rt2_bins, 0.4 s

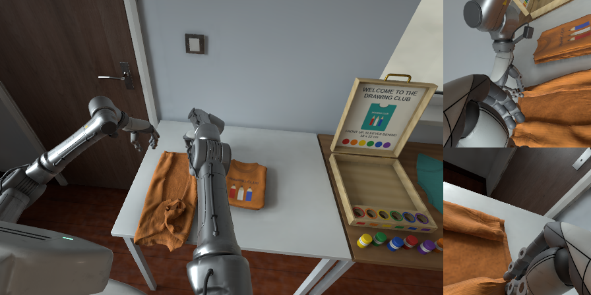R 819 -9 39, 0 1 -100, 50 86 0, 0, tips 17 40 135, 26 53 135, 8 54 136, -11 52 132. L 696 146 164, 0 0 -100, -60 80 0, 32, tips 15 -26 134, 25 -75 136, 6 -75 135, -11 -75 132. Base. Camera 25 -223 863, 71 7 -70, 13 -99 4

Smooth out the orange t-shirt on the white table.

0 127 129 127 128 128 128 255 128 128 128 128 128 128 128 128 128 128 128 128 128 128 128 128 128 128 175 128 128 128 128 128 128 128 128 128 128 128 128 128 128 128
